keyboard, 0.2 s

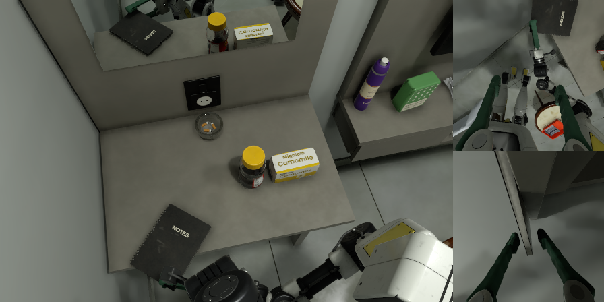R -173 1114 160, -98 0 19, 0 100 0, 42. L -11 808 65, 1 100 -1, 55 0 84, 124. Camera 1120, 0 89 46, 100 0 0

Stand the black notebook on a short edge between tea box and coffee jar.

R> a4 w13
